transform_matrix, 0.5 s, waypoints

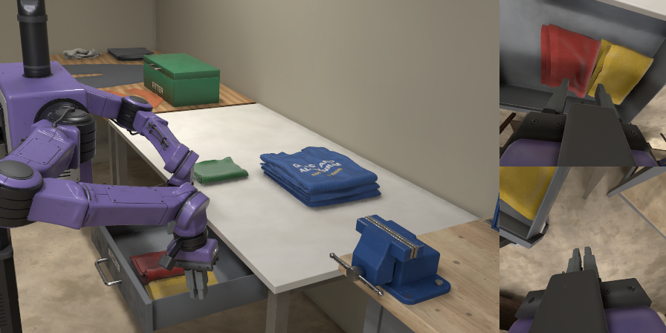R 269 -466 851, 14 1 -99, 70 -71 9, 9. L 341 -160 816, -4 2 -100, 4 -100 -2, 52. Base. Camera -145 -1397 1546, 46 81 -37, 88 -47 5
right matrix: 0.701 0.700 0.138 0.269 0.706 -0.708 0.006 -0.466 0.102 0.094 -0.990 0.851; gripper: 0.009
left matrix: 0.998 0.038 -0.044 0.341 0.039 -0.999 0.019 -0.160 -0.043 -0.021 -0.999 0.816; gripper: 0.052
base: 0.000 0.000 0.000

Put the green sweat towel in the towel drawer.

right matrix: 0.702 0.699 0.138 0.269 0.705 -0.709 0.005 -0.466 0.101 0.094 -0.990 0.851
left matrix: 0.999 0.040 -0.008 0.367 0.040 -0.997 0.061 -0.107 -0.006 -0.061 -0.998 0.862
